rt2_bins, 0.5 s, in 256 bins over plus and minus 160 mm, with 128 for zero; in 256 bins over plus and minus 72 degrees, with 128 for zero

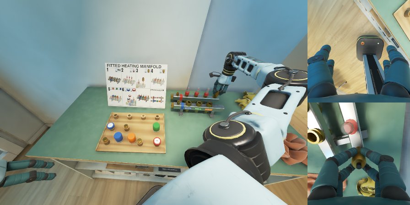R 243 -741 123, 0 0 -100, 51 -86 0, 5, tips 19 -10 131, 19 11 132, -19 11 132, -19 -11 132. L 368 183 208, 0 0 -100, 0 -100 0, 112, tips 19 66 131, 19 -66 131, -19 -66 131, -19 66 131. Base. Head -41 44. Camera 114 -56 550, 54 -48 -69, -66 -75 0

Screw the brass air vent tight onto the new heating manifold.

0 128 128 128 128 128 106 255 128 145 118 128 103 109 128 103 108 128 154 108 128 128 128 128 128 128 0 128 128 128 128 128 128 128 128 128 128 128 128 128 128 128 128 128
